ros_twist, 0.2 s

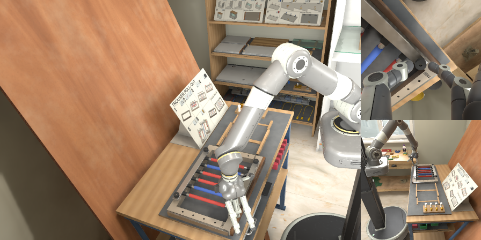R 513 322 952, -2 4 -100, -50 86 4, 30, tips 0 -28 176, 30 123 159, 0 26 178, -30 124 157. Base. Camera 372 1226 2060, 26 -78 -58, -97 -23 -12

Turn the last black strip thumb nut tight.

twist: {linear: {x: -0.001, y: -0.002, z: -0.017}, angular: {x: -0.02, y: 0.03, z: 2.04}}
gripper: {position: 0.020}
thumb: {thumb_x: 0.000, thumb_y: 0.000, thumb_z: 0.000}
index: {index_x: 0.000, index_y: 0.000, index_z: 0.000}
middle: {middle_x: 0.000, middle_y: -0.005, middle_z: 0.000}
ring: {ring_x: 0.000, ring_y: 0.000, ring_z: 0.000}
cmd_vel: {linear: {x: 0.000, y: 0.000}, angular: {z: 0.00}}
